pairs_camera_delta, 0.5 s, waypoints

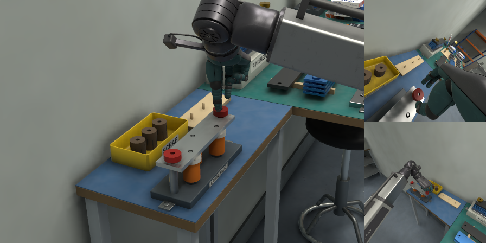R 77 -47 1086, 4 89 46, 25 -45 86, 42, tips 14 18 122, 24 75 123, 6 75 122, -8 28 69, -17 30 60. Base. Camera 575, -4 -89 -45

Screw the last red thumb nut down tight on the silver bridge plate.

position x=+11 y=-42 z=-47 rotation rx=-1.5 ry=-25.5 rz=-13.2 grip=+28 thumb thumb_x=+1 thumb_y=-14 thumb_z=+0 index index_x=+0 index_y=+15 index_z=+0 middle middle_x=+0 middle_y=+15 middle_z=+0 ring ring_x=-1 ring_y=+3 ring_z=+8 little little_x=+0 little_y=+1 little_z=+9 | base forward=+0 left=+0 turn_left=+0.0
